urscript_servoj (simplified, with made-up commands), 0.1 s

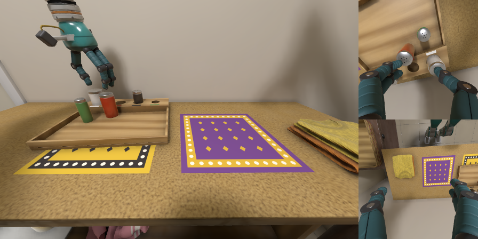R joints 119 80 -67 96 -63 115 140, 411 -284 1225, 0 0 -100, 0 100 0, 126, tips 0 -75 146, 12 74 147, -12 74 147. L joints 94 62 -76 80 94 -80 -71, 587 257 968, 13 -4 -99, 33 94 1, 64, tips 0 41 145, 12 -40 147, -12 -41 147. Torso joints 467. Base. Head 0 29. Camera 198 0 1044, 88 0 -48, 0 -100 0
right: servoj([2.0716, 1.3980, -1.1661, 1.6702, -1.0909, 2.0005, 2.4371])
right: rq_move(0)
right: set_thumb([0.000, -0.075, 0.146])
right: set_index([0.012, 0.074, 0.147])
right: set_middle([-0.012, 0.074, 0.147])
left: servoj([1.6472, 1.0808, -1.3293, 1.3920, 1.6320, -1.3968, -1.2395])
left: rq_move(125)
left: set_thumb([0.000, 0.041, 0.145])
left: set_index([0.012, -0.040, 0.147])
left: set_middle([-0.012, -0.041, 0.147])
set_torso([0.467])
set_base([0.000, 0.000, 0.0000])
set_head([-0.0017, 0.4985])

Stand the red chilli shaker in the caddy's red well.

left: servoj([1.6467, 1.0870, -1.3147, 1.4571, 1.6398, -1.4052, -1.3068])
left: rq_move(124)
left: set_thumb([0.000, 0.042, 0.145])
left: set_middle([-0.012, -0.042, 0.147])
set_head([-0.0024, 0.4969])
